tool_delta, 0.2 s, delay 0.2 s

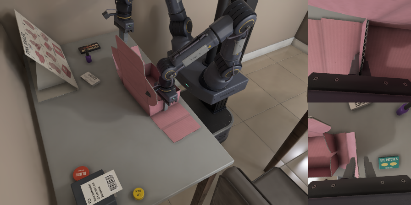R -148 639 988, -10 99 -12, -57 4 82, 20. L 54 785 688, 0 100 0, -57 0 82, 3. Base. Camera 800, 1 74 67, 100 -1 0

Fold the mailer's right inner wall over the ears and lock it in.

R500520503501499500500 L500500504500500500497 B500500500
